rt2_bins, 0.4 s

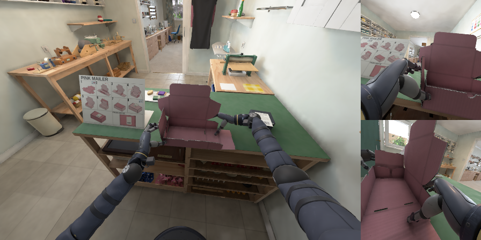R 649 -162 38, -11 65 -75, 64 62 45, 95, tips 22 -6 125, 21 104 125, 4 104 125, -13 105 122, -28 103 103. L 537 115 83, 71 -56 -42, -68 -41 -61, 78, tips 15 -3 126, 20 -92 128, 4 -99 125, -13 -96 122, -28 -96 106. Base. Head 2 42. Camera 131 3 549, 74 3 -67, 3 -100 0

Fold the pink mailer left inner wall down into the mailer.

0 128 128 128 128 128 128 0 128 128 128 128 128 128 128 128 128 128 128 128 128 128 128 132 124 130 137 123 112 51 128 128 128 128 128 128 128 128 128 128 128 128 128 128 128 128 128 128 128 128
